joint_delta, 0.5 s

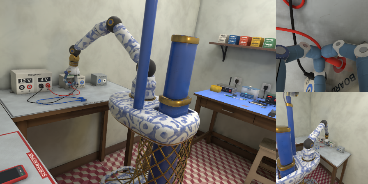R joints -9 44 16 90 -19 43 28, 572 187 36, 11 2 -99, 99 10 11, 2, tips 0 -9 133, 9 2 133, -8 0 131. Torso joints 518. Base. Camera -668 797 417, 67 -69 -27, -69 -71 12

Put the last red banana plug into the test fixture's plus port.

R499494498510501496506498t500508495i490498493m508500495 B500500500
